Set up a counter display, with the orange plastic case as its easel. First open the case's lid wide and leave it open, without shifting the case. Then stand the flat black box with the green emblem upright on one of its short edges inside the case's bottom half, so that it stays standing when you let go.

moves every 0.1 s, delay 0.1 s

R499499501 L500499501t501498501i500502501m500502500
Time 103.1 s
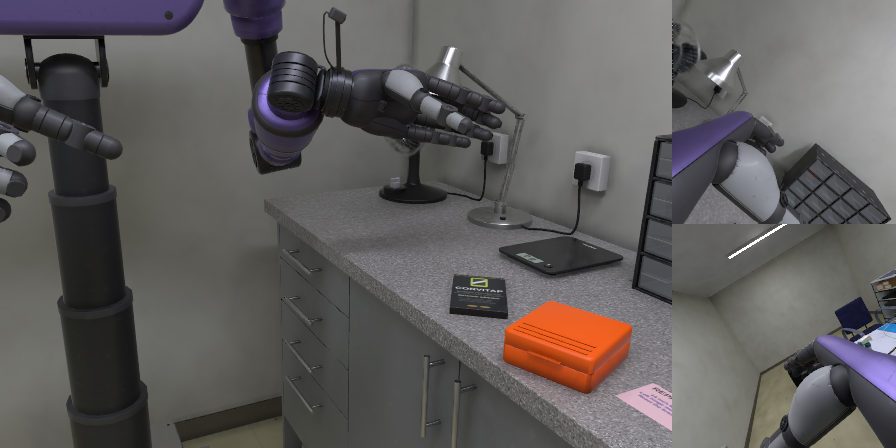C517 R426530408592537490494489401168t526481716i537682718m507683719r478684713l451681680e270576500 L562535523584528454452500412168t526518716i537318718m507317719r478316713l451319680e459568632

L499500501t502500499i501495498m500509500
Lt504483504i502513504
L499500502t504475505m500508500
Lt504471504m500503500
R500499502 Lt502481501i500513503
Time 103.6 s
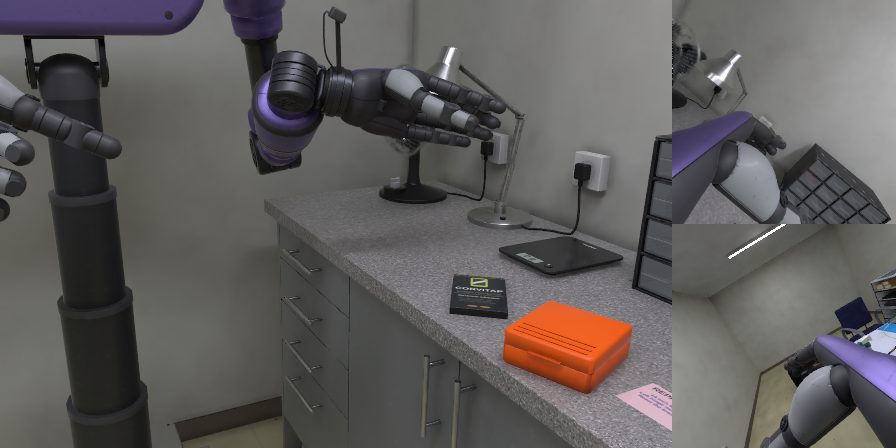C517 R426530408592537490494489401168t526481716i537682718m507683719r478684713l451681680e270576500 L562535523584528454452500412133t532489721i539331722m507327719r478316713l451319680e459568632

Lt502485500i500509502
Lt502486499
Lt502487499
hold
Lt500494499
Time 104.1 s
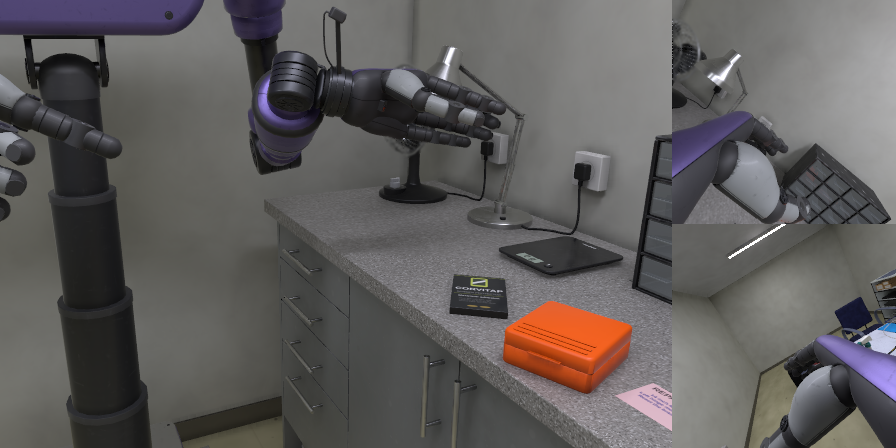C517 R426530408592537490494489401168t526481716i537682718m507683719r478684713l451681680e270576500 L562535523584528454452500412111t534471720i539339724m507327719r478316713l451319680e459568632

Lt500494499
hold
Lt501495499
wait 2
L499500503
hold
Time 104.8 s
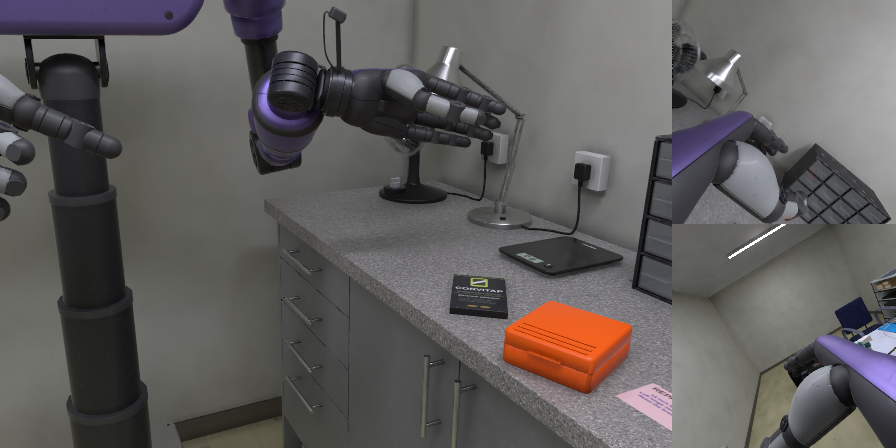C517 R426530408592537490494489401168t526481716i537682718m507683719r478684713l451681680e270576500 L562535523584528454452500412104t535464718i539339724m507327719r478316713l451319680e459568632

hold
L499499502
hold
Rm500513497r498513496l497504498
Rm501513497r497513496l495503498
Rm501513497r497513496l494503498
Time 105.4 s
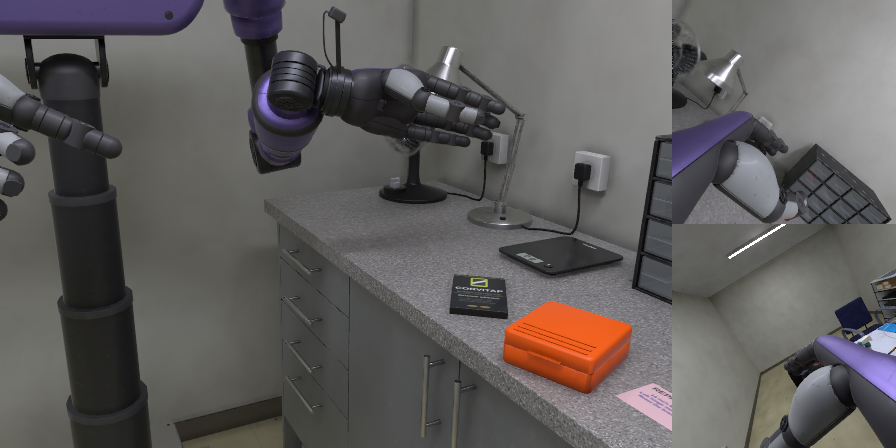C517 R426530408592537490494489401168t526482716i537682718m507694717r476694710l448682679e270576500 L562535523584528454452500412104t535463718i539339724m507327719r478316713l451319680e458568632

Rm501513496r497512495l496503498 L499500501
Rm500513496r498512495l497504498
Rm500513496r499512494
Rm500513495r499512494l499504498
Rm500513495r499512493l499504498
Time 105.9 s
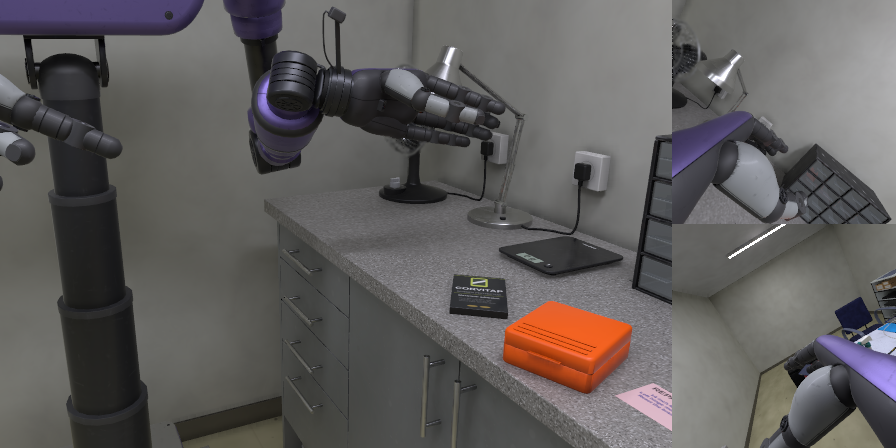C517 R426530408592537490494489401168t526481716i537682718m508716710r473715700l444684679e270576500 L562535523584528454452500412104t535463718i539339724m507327719r478316713l451319680e458568632

Rm500513494r499512493l499504498
Rm500512494r499512493l499504497
Rm500512493r499511492l499504497
Rm500511494r499511492
Rm500508495r499511491l499504497
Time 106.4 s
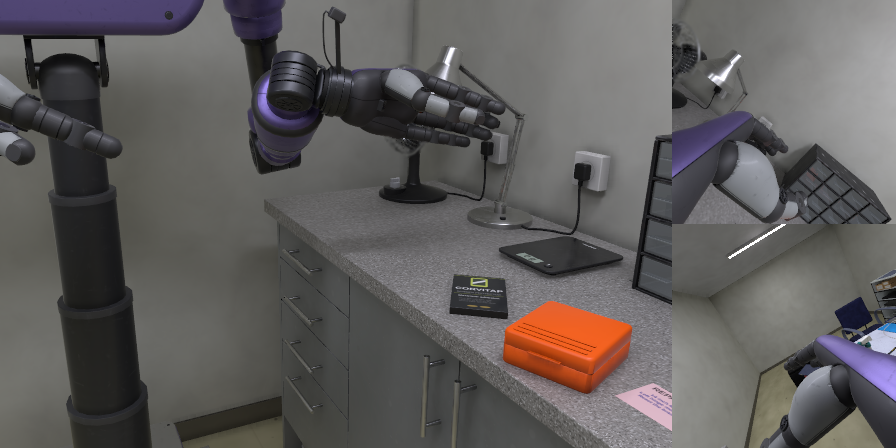C517 R426530408592537490494489401168t526481716i537682718m508734701r472732689l443689675e270576500 L562535523584528454452500412104t535463718i539339724m507327719r478316713l451319680e458568632

Rm500506497r499510492l499504497
Rm500504498r499508493l499504497
R499499503m500503499r499506495l498505496
Rm500503499r500504496l498505496
Rm500503499r500504497l498505496
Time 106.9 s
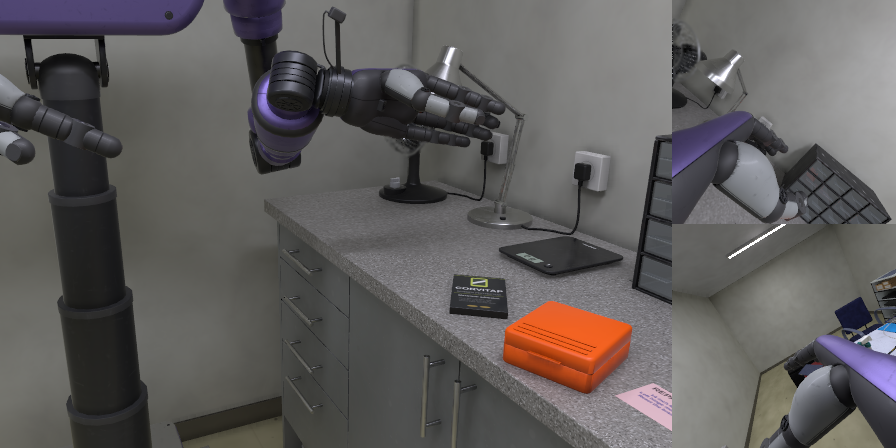C517 R426530409592537490494489401168t526481716i537682718m508742697r470745679l440696669e270576500 L562535523584528454452500412104t535463718i539339724m507327719r478316713l451319680e458568632

Rm500503499l499505496
R500500502m500504498l499504496
Rm500504498l499503497 Li498494499
Rm500504498l499503497 Li499494499
Rm500503498l498505495 Li500501500
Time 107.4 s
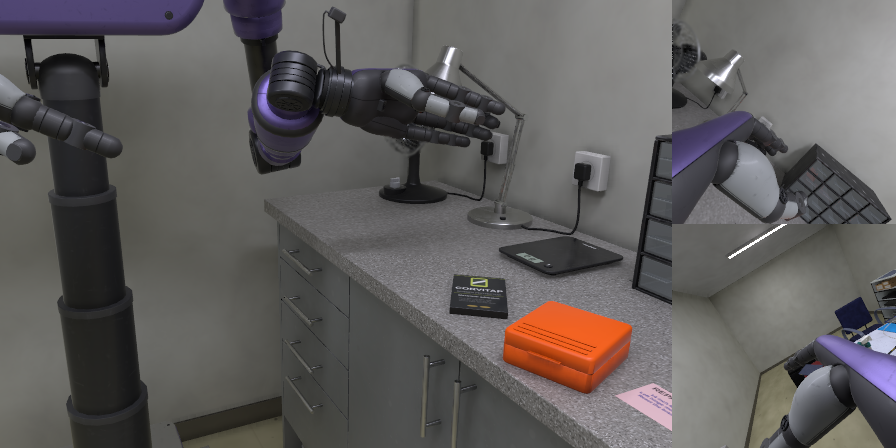C517 R426530409592537490494489401168t526481716i537682718m508749694r470748677l438703663e270576500 L562535523584528454452500412106t535463718i537335723m507327719r478316713l451319680e458568632

Rm500503498l498505495
Rm500503498l498505495 Li501507501
Rl498505494 Li500507501
Rm500503499l498505495 Li500507501
Rl499504496 Li500506501
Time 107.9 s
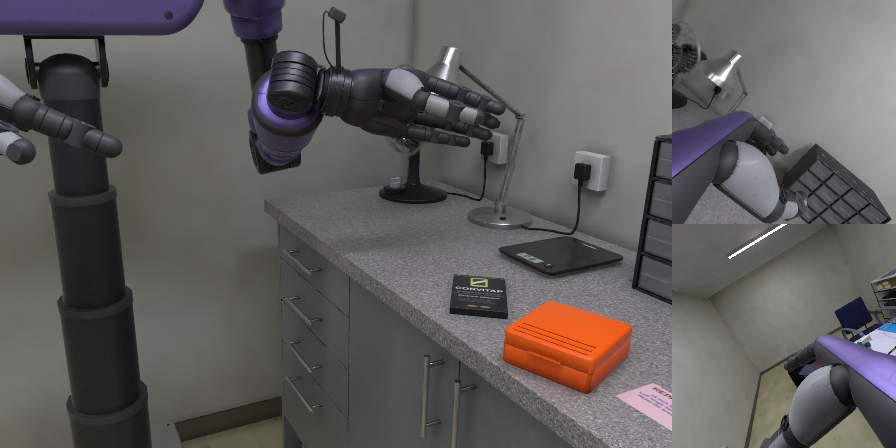C517 R426530409592537490494489401168t526481716i537682718m508753692r470748677l435711654e270576500 L562535523584528454452500412101t535463718i538345725m507327719r478316713l451319680e458568632

Rm500503498
Rm500504497l499503496 Li500501500
Rm500504497l499503496 Li500499500
Rm500503498
Rm500503498l499503496
Rm500503498l499503496 Lt494506499i499491498m500501500r500501500l500501500
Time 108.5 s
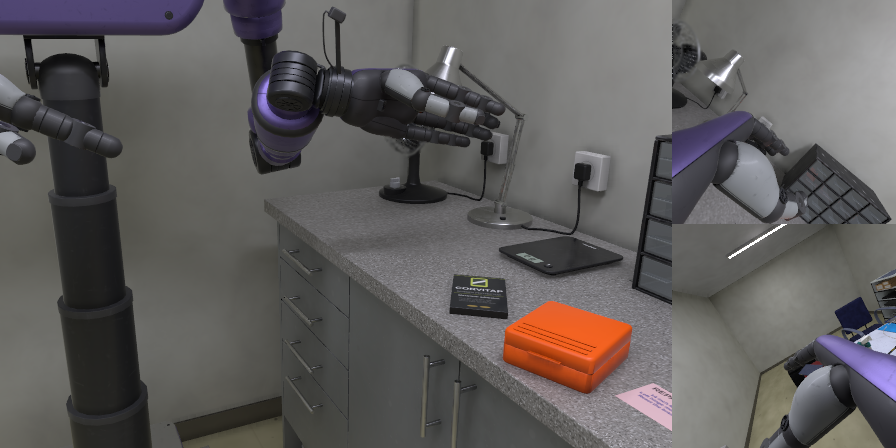C517 R426530409592537490494489401168t526481716i537682718m508759687r470748677l435713653e270576500 L562535523584528454452500412100t535463718i538347725m507327719r478316713l451319680e458568632

R505504503497498501500m500502498 L501502497502501501500t491500499i498483494m500509500r500509500l500506504
R513510506494495504500 L503505490506503503500t493497499i499488494m500512500r500512500l500508504
R521517507491492506500 L505508483510504505500t497497500i499496496m500512500r500512500e520511467
R525520508488490507500 L506510479513505507500t499497500i500508499m500512500r500512500e524511461
R527522510487489508500 L506510477514505507500t500498500i500513500m500512500r500512500l500501501e515513456
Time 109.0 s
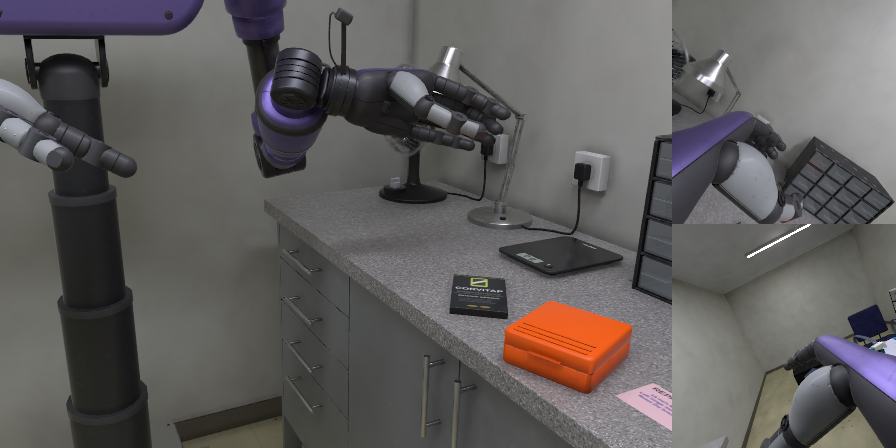C517 R434537412590544495506476403168t526481716i537682718m508761685r470748677l435713653e267575492 L563539516579541454447508416097t527463718i537336719m507343719r478332713l451328684e464571625

R526521511487489508500 L506510476514506507500i500513500m500512500r500512500l500501501e512512454
R525522512487489508500 L506511476514506507500t500498500i500513500m500512500r500512500l501504502e508512452
R525522513487489508500 L507511476514506507500t500497500i500513500m500512500r500512500l501508504e511510452
R525521513487489508500 L506511475514506507500i500513500m500512500r500512500l501509504e519507455
R525520514487489507500 L506511475514506506500t500503500i500512500m500512500r500512500l500508503e525504457
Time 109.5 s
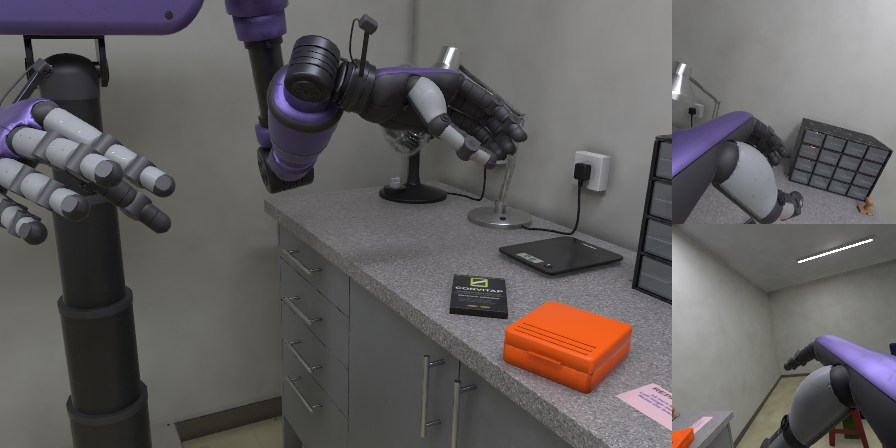C517 R449550418583556499530454416168t526481716i537682718m508761685r470748677l435713653e266571474 L567547502567563462437522426072t526459718i537359719m507363719r478352713l452335688e469575606

R525521514487489507500 L507511475513506506500t500502500i500512500m500512500r500512500l500508503e526502457
R524521515486490506500 L507511475513506507500i500512500m500511500r500512500l500513502e525500457
R524519515486490506500 L507511475513506508500t500501500i500511500m500505500r500512500l500516501e523498456
R523519516486490506500 L507511475514507507500t499500500i500505500m500503500r500512500l500512500e514499454
R523519515486490506500 L507512474514507507500t500499500i500503500r500505500l500511500e510499454
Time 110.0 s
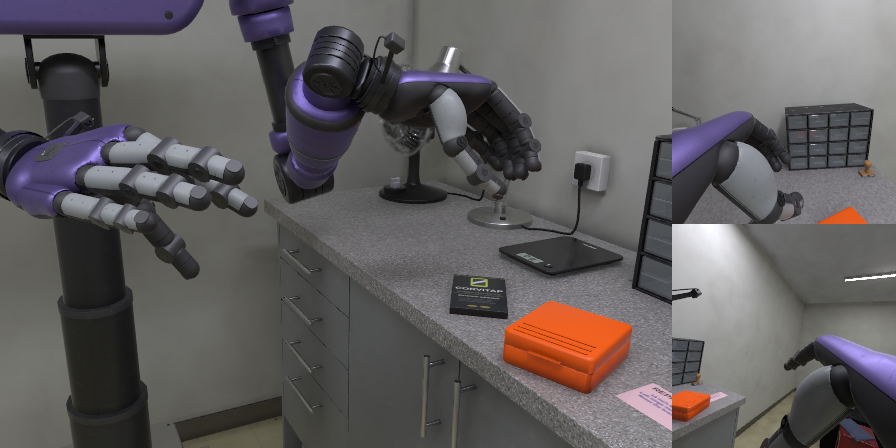C517 R462562425575566496550439439168t526481716i537682718m508761685r470748677l435713653e271567459 L570555489554581475426531441059t526462718i537376719m507376719r478372713l452356691e479575587

R523519515486490505500 L506513474513506507500r500505500l500512500e507498452
R524518516485490505500 L506512474513506507500t500497500l500512500e510495455
R523518516485490505500 L507512474513506507500t500499500i500501500m500501500l500510500e516492458
R523517516485491505500 L507512474513506507500t501493499i500504500m500503500e520490460
R523518516485491505500 L507513472512507507500t500499500i500501500m500501500e520488460
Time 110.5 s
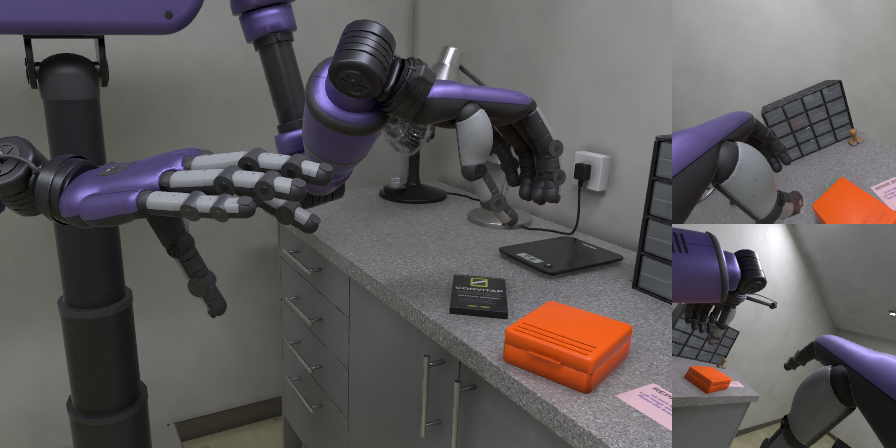C517 R475573433570571488565431469168t526481716i537682718m508761685r470748677l435713653e280562447 L574564475539592495416534458054t526458717i536378719m507378719r478376713l452372691e486572566

R524517516485491504500 L507512470512507507500t500494499i500503499m500501499
R523516515485491504500 L508512469512507507500t500502500i500498500m500498500
R523516515484491504500 L508512469513507507500
R523516514484491503500 L508512468512507507500
R524515514485491503500 L508512466512507507500
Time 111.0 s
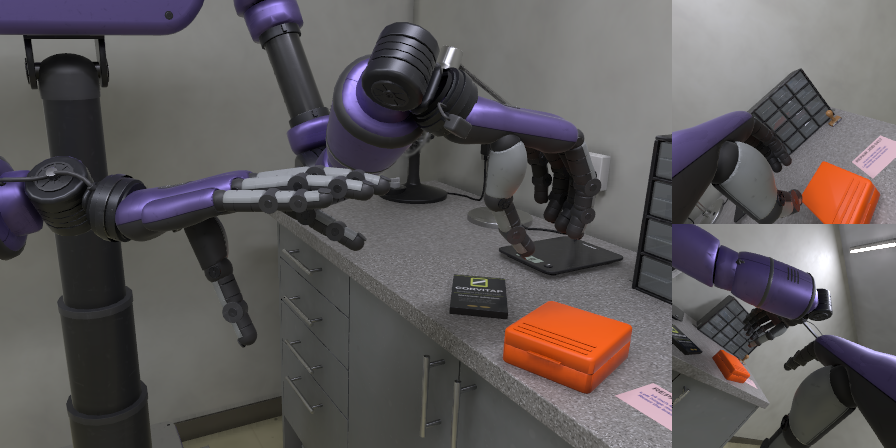C517 R488583439567570476572431503168t526481716i537682718m508761685r470748677l435713653e293558439 L578571459526595517407530476053t527458717i537378719m507378719r478377713l452373691e495564546

R523515513485491503500 L508513467512507506500t500501501e514477457
R524513512484491503500 L508514467511507506500e513475458
R524514511484492503500 L508514467511507507500e513473459
R524512512484492502500 L507514466510507507500e520468459
R523513510484492502500 L507514466510507507500e520464460
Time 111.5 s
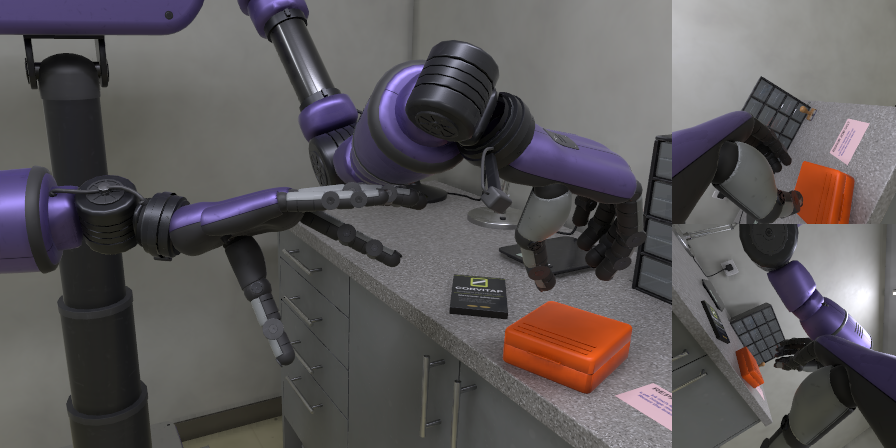C517 R501591445568564464573441535168t526481716i537682718m508761685r470748677l435713653e308553433 L582579441515589542402520493055t526459718i537378719m507377719r478377713l452373691e505550524

R523512509484492502500 L508517470510508507500e512464459
R523511508484492502500 L507521473509508507500e503465458
R523510508484492502500 L504526479508507507500e496470461
R523510507483493502500 L501530485507507506500e492474465
R523510505483493502500 L499532493505506504500
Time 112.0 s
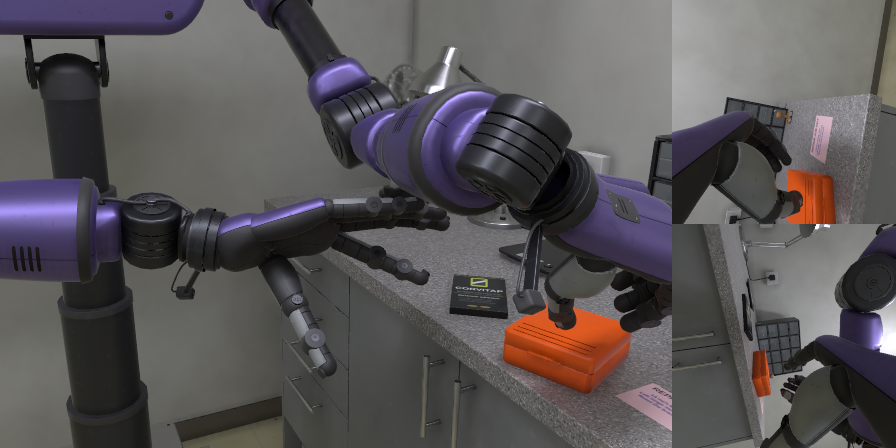C517 R514597448572553454568460561168t526481716i537682718m508761685r470748677l435713653e324547431 L585591429507577563400505506055t526459718i537378719m507377719r478377713l452373691e507533504

R523508504483492501500 L498530499503505502500
R522507503484492501500 L498521503500504501500
R521507501484493501500 L498509503498503500500
R525507501484494502500
R530508504485494501500
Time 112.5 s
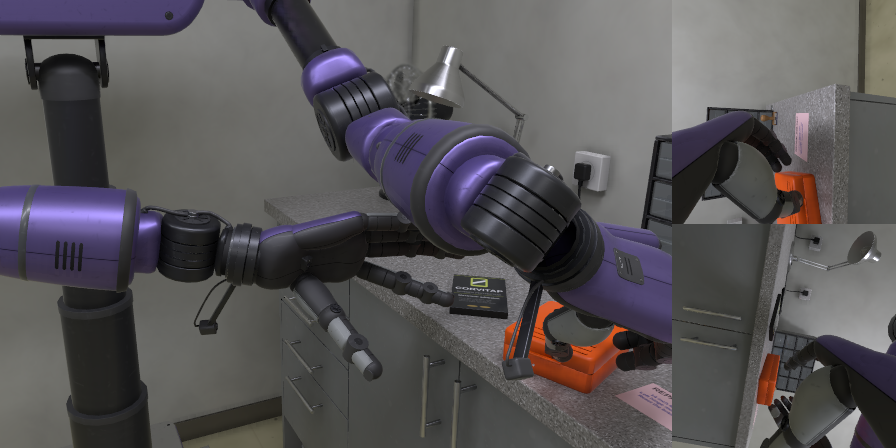C517 R528602448578537449559485579168t526481716i537682718m508761685r470748677l435713653e338543433 L585600428508574567401501511055t526459718i537378719m507377719r478377713l452373691e505531501

R533507504490495501500
R531507505495497501500
R521502505
R507500504 L499498501500500500500
hold
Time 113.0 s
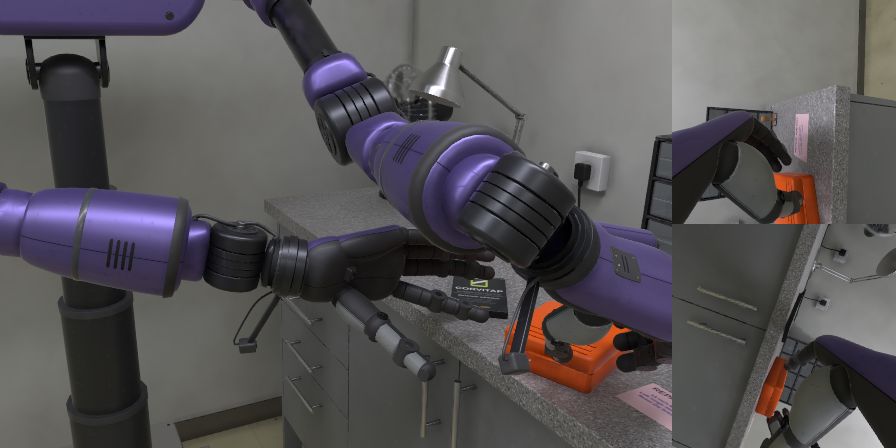C517 R541605450580532449556494583168t526481716i537682718m508761685r470748677l435713653e351543444 L585600428509575566401502511055t526459718i537378719m507377719r478377713l452373691e505533503

hold
hold
hold
hold
R500495501
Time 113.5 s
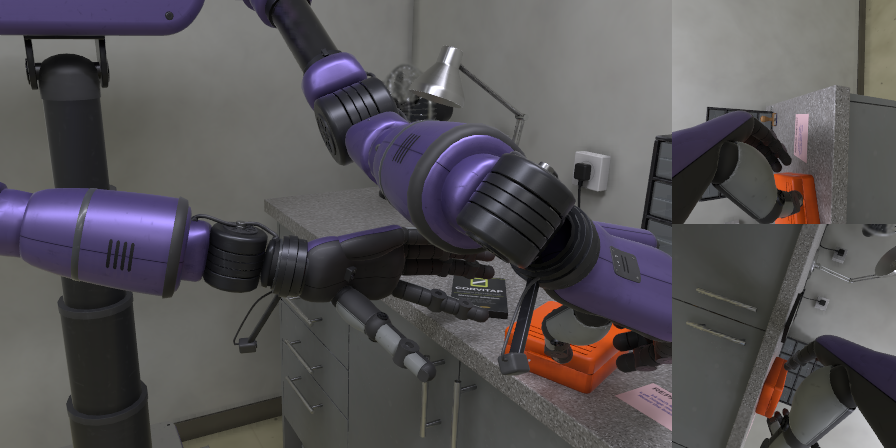C517 R541605450580533449556493583168t526481716i537682718m508761685r470748677l435713653e351543444 L585600428509575566401502511055t526459718i537378719m507377719r478377713l452373691e505533503

hold
hold
R500497501
hold
Lm500492500r500491500l501488499
L500498502m500488502r501487502l502491500
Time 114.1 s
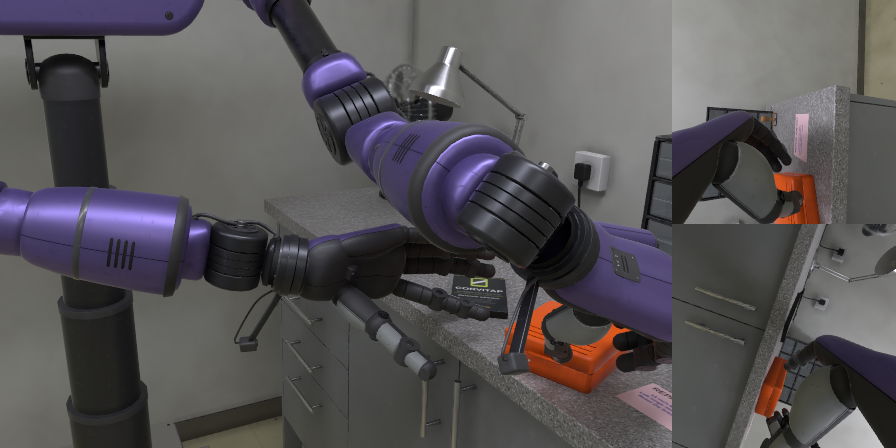C517 R541604450580533449556493583168t526481716i537682718m508761685r470748677l435713653e351543443 L585600428509575566401502511055t526459718i537378719m507377719r478376713l452373691e505533503

Lm500487503r502487502l502490499
Lm500487502r501487501l503494499
Lm500489501r500487501l503494499
Lm500490500r499487501
Lm500490500r499487500l501497500
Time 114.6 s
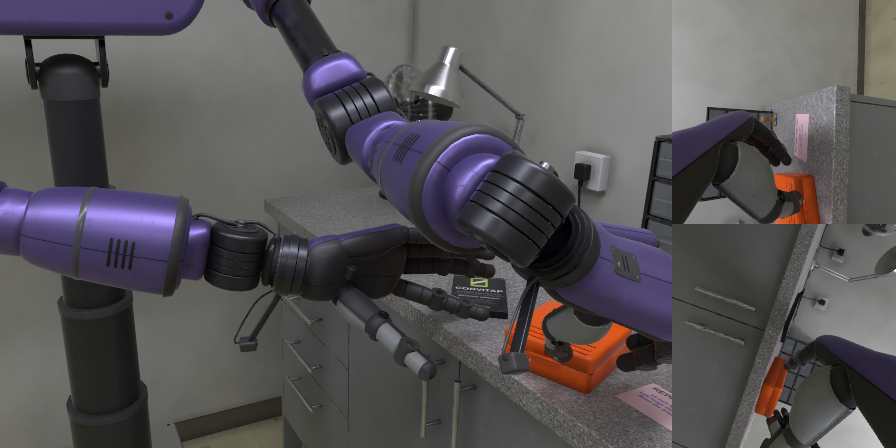C517 R541604450580533449556493583168t526481716i537682718m508761685r470748677l435713653e351543443 L585600428509575566401502511065t526459718i537378719m507356722r480353715l456358690e505533503

Lm500490500r500487500
Lm500490499r500487499l500498500
Lm500491499r500487499l500498500
Lm500491499r499488498l500498500
Lm500490498r499490498l500498500
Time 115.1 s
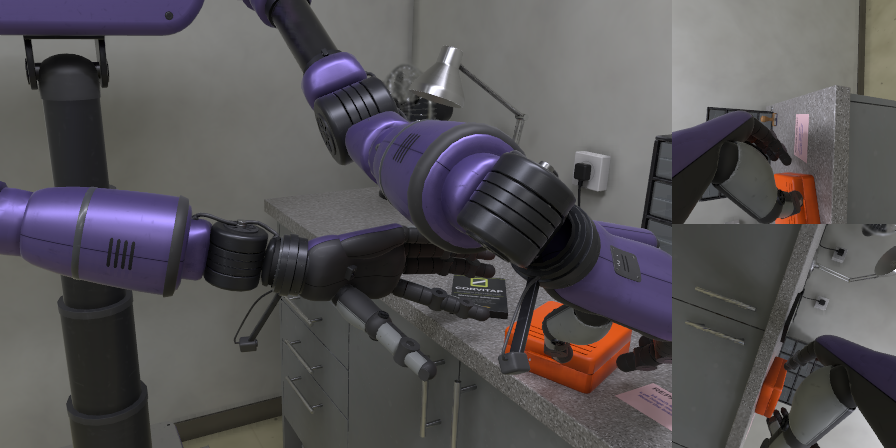C517 R541604450580533449556493583168t526481716i537682718m508761685r470748677l435713653e351543443 L585600428509575566401502511073t526459718i537378719m507341721r479332714l457354690e505533503

Lm500491498l499498500
Lm500494499l499498500
Ll499498500
Ll500498500
L500498501l500498500
Ll500498500
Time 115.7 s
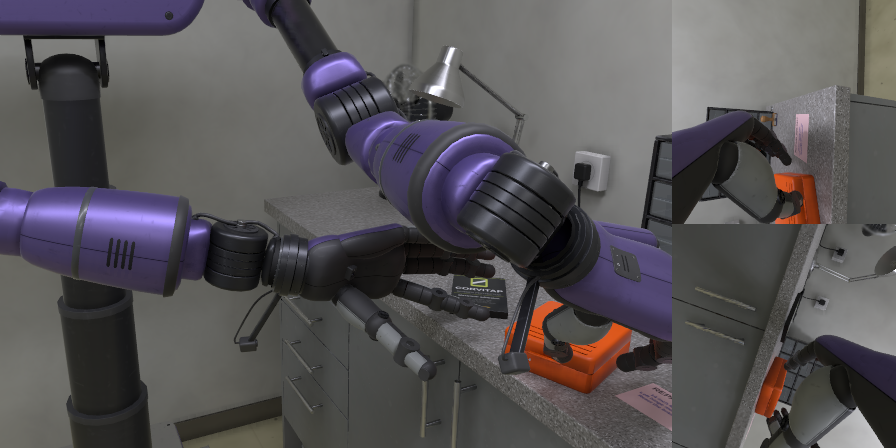C517 R541604450580533449556493583168t526481716i537682718m508761685r470748677l435713653e351543443 L585600428509575566401502511078t526459718i537378719m507330719r478325713l456350690e505532502

Ll500498500
L499498502l500498500
Ll500497500
R502500498 L498503504l499497500
R507505493 L497512507499500500500l499497500
R510509489 L496518509l499496499
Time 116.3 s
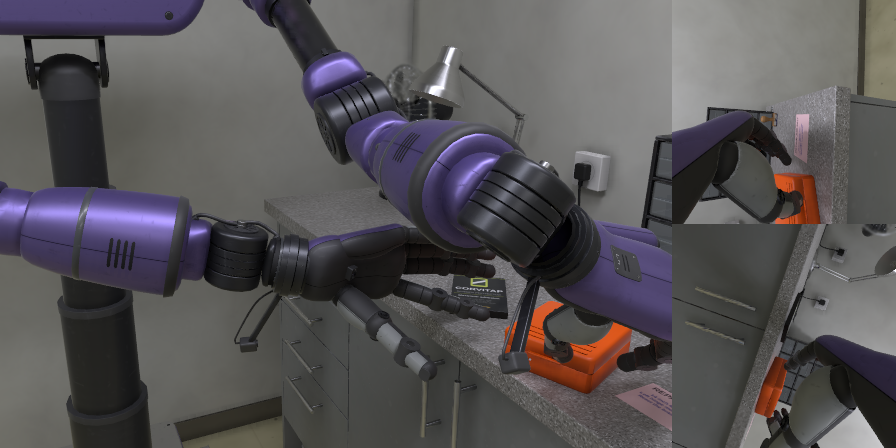C517 R542605449580532449555493583168t526481716i537682718m508761685r470748677l435713653e352544446 L584601428509575566401502511078t526459718i537378719m507330719r478325713l455345690e505534503

R510512489 L496520510498501500500l499496499
R508510490 L496516510l499496499
R506508491 L496511511
R505503493e521496521 L493506511499502500500l500498500
R505500494e520491512 L488503513499507500500l500498499
